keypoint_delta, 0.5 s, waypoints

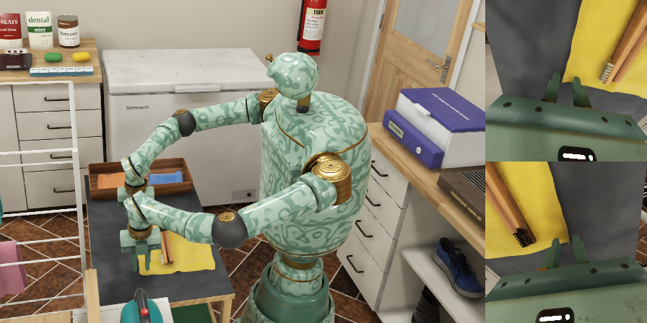R -250 1094 1457, 0 100 0, -98 0 -19, 24. L -204 1104 1258, 1 100 0, 97 -1 23, 25. Base. Camera 1132, 4 50 87, 100 -8 0

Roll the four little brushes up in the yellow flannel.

R494525502500499502500500500 L500515499 B500500500
